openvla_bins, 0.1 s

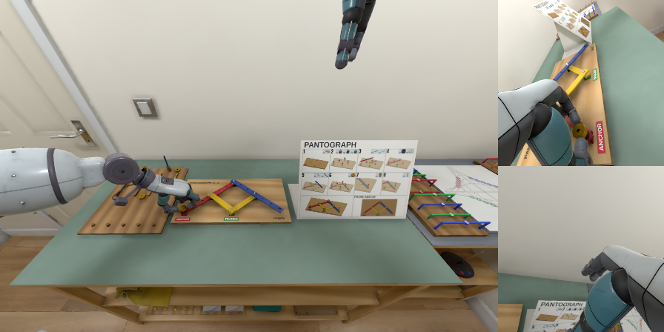R 208 -242 362, 0 78 63, 45 -56 69, 119, tips 21 -14 152, 30 130 154, 6 130 155. L -252 163 636, 1 77 64, -94 23 -26, 15, tips 25 -33 133, 26 -83 135, 9 -54 93. Base. Camera 570, 0 -77 -63

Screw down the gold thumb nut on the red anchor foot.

128 128 128 128 128 128 255 128 128 128 128 128 128 128 128 128 128 128 128 128 129 129 17 128 127 128 128 129 128 128 128 128 128 128 128
